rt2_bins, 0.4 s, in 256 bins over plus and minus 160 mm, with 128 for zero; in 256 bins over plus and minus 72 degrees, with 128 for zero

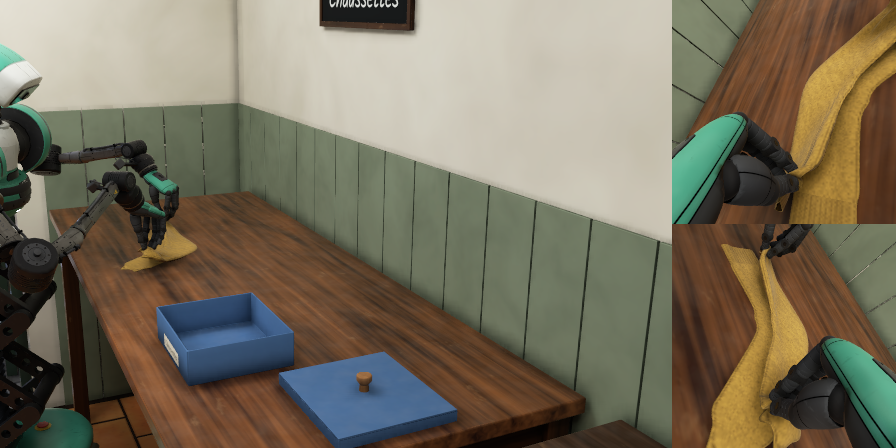R 431 23 58, 1 1 -100, 49 87 1, 0, tips 14 40 126, 21 50 125, 4 50 126, -13 47 122, -28 49 110. L 443 304 59, -1 1 -100, -89 45 1, 0, tips 15 -39 126, 21 -54 126, 4 -53 127, -12 -47 122, -28 -49 109. Base. Camera 753 -1989 661, 9 96 -27, 100 -9 1

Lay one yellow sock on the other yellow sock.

0 102 129 105 128 128 128 254 128 128 128 128 128 128 128 128 128 128 128 128 128 128 128 102 128 105 128 128 128 253 128 128 128 128 128 128 128 128 128 128 128 128 128 128 128 128 128 128
